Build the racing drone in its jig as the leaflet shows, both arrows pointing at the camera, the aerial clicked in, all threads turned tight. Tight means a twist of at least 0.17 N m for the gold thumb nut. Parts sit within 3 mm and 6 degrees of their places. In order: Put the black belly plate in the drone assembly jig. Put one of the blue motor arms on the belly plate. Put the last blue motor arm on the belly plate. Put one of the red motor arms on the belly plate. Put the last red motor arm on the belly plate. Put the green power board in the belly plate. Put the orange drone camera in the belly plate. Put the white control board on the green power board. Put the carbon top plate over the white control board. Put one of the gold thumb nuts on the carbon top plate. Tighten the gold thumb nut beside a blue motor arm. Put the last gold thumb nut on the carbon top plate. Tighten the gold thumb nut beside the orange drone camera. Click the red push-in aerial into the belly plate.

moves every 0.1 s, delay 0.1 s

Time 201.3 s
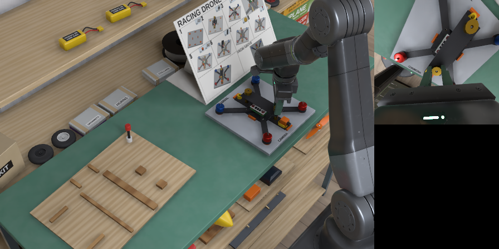C546 R572770524500600500514500599022e580642463

R501499499500549500500
R501499499500549500500
R501499498500544500500
R501499498500537500500
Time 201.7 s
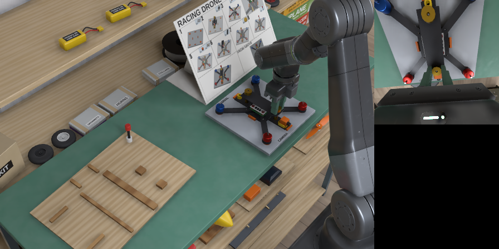C546 R573770524500600500576500565022e580642463

R500499498499533500500
R500499498499532500500
R500499498500532500500
R501499498500531500500
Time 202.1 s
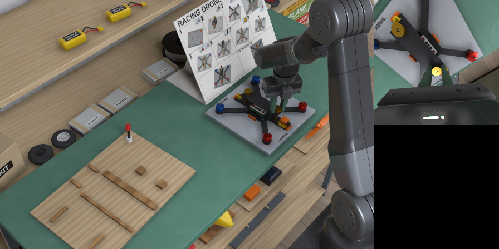C546 R573770524500600500598500518022e579642463

R501499499500531500500
R501499499500532500500
R500499499500527500500
R500499499500519500500
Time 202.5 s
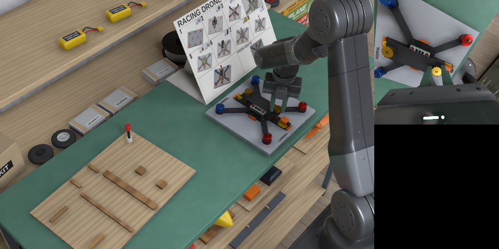C546 R573770524500600500596500471022e579642463

R500499499500513500500
R501499499500511500500
R501499499500511500500
R501499499500511500500
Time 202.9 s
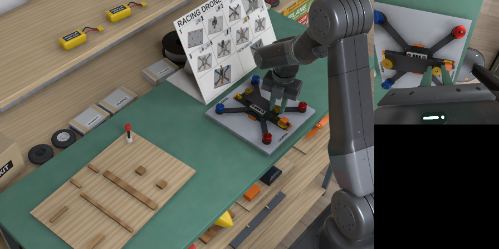C546 R572770524500600500587500450022e579642463

R501499499500511500500
R501499499500511500500
R501499499500511499500
R501499499500512499500
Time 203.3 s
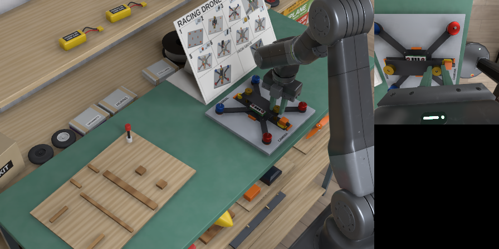C546 R572770524500600499578500437022e579642463

R500499499500500500500
hold
hold
hold
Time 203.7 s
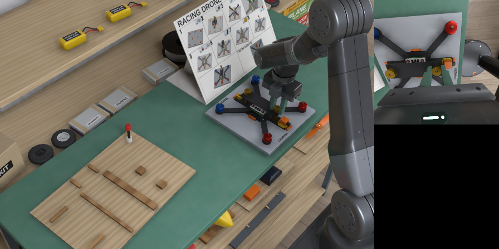C546 R572770524500600499575500434022e579642463

hold
R500499498500501500500
R500499498500506500500
R500499499500512500500
R501499499500516500500
R501499499500516500500
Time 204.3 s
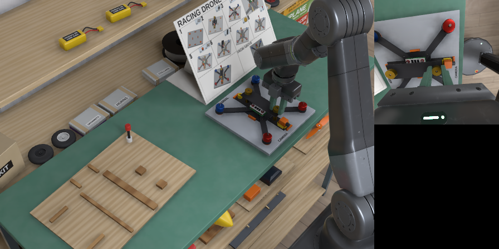C546 R572770523500600499570500428022e579642463

R501499499500510500500
R501499499500505500500
hold
hold
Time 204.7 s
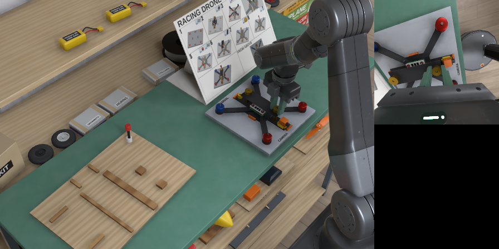C546 R572770523500600499559500419022e579642463

R501499499500501500510
hold
hold
hold
hold
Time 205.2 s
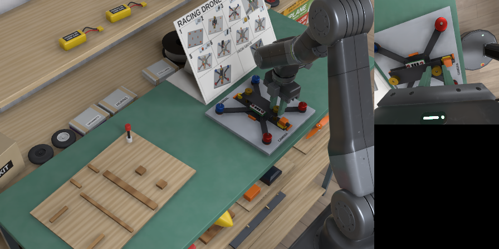C546 R572770524500600499558500419032e579642463

hold
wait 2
R498487499
R493475498501499500503
R478474494501496500500
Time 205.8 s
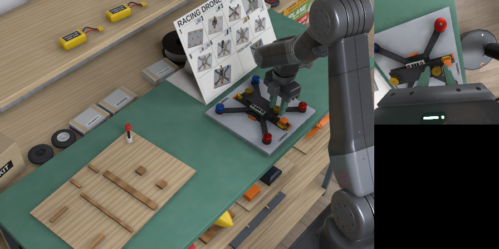C546 R572769524500600499558499419032e580641462

R461481491500493500504
R451489490500491500500
R449494489500490500506
R449498488500490500500
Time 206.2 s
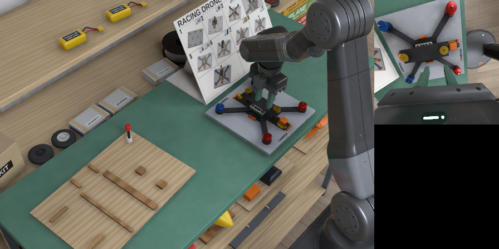C546 R558760521500600500565500424036e575639455

R449499488500490500500
R449499489500490501500
R449499489500490501500
R449500488500491501500
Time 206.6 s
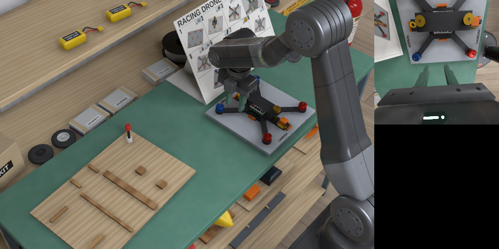C546 R535760517500600500576500435038e565641453

R448499488500491500500
R448499489500490500500
R449500489500490501500
R450500489500490501500
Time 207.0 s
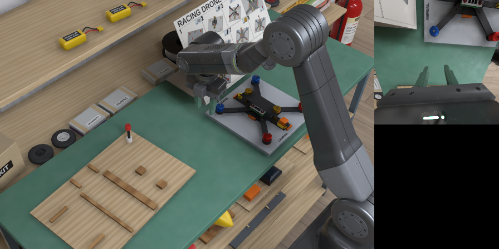C546 R512760512501600500585499447038e554646451

R449499489500490501500
R449499489500490500500
R449500489500490500500
R449500489500491501500
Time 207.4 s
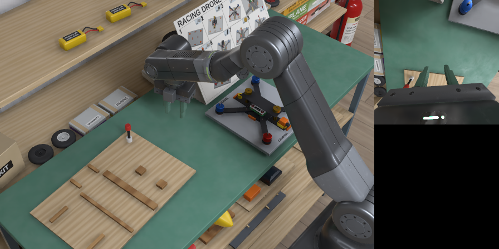C546 R489760508501600500592499460038e542652449

R450499489500491501500
R454499490500491501500
R459499491500493501500
R468499493500496501500
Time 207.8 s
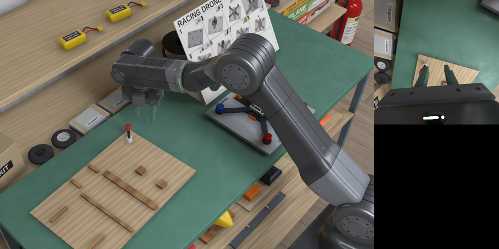C546 R467760504500600500596500474038e530662448

R477500495
R488499498
hold
hold
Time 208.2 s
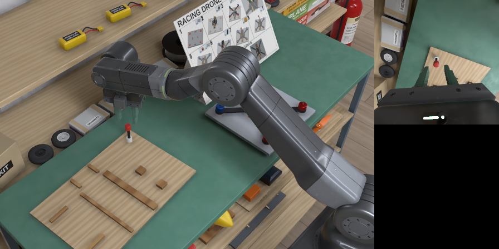C546 R456760502500600500597500477038e524669447

hold
hold
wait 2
R502499501
hold
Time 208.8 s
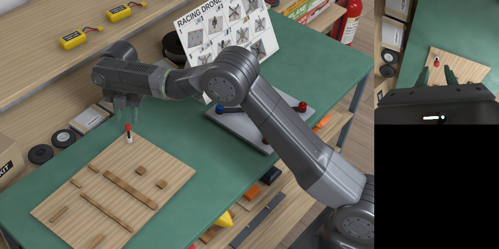C546 R456760502500600500597500477038e524669447

hold
hold
R501511499500499500490
R501521498
R501523499500500499500
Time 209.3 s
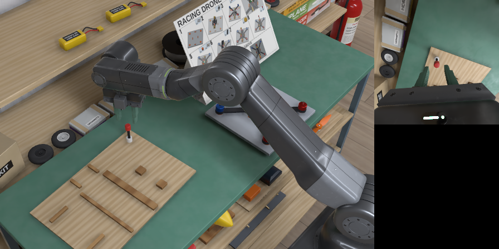C546 R457761502500600500597500477038e524669447

R501518499
R501511500
hold
hold
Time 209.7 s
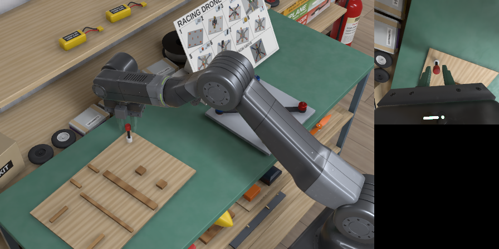C546 R457770502501600500597499478028e522673448

R501499499500500501472
hold
R501499500500500500500
hold
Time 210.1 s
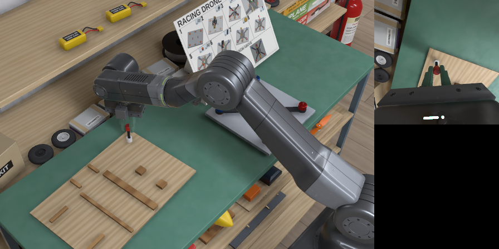C546 R457770502500600500597500477016e522672448

hold
hold
R501486500
R502472500
R508460503500498500500
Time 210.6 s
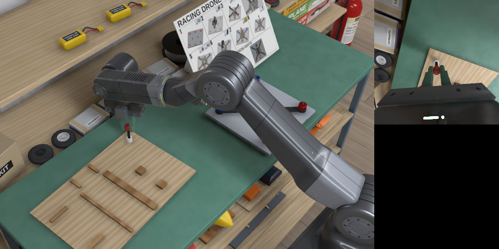C546 R456768502500600500597500478016e522672448

R515457507500496500500
R527463514500495500500
R539474520500495500500
R545485524500494500500
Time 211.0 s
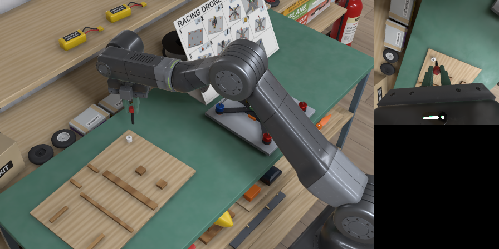C546 R463751505500600500598500482016e530663447

R547493525500494499500
R548497525500494499500
R548498525500494500500
R548499525500494500500
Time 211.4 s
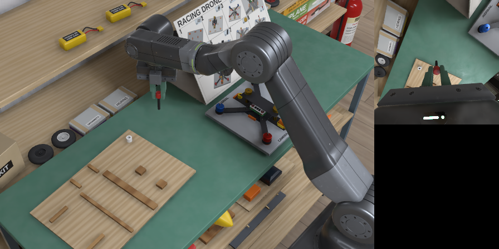C546 R483747515500600500600500491016e541655451

R548500525500494499500
R548499525500494499500
R548499525500494500500
R547499525500495500500
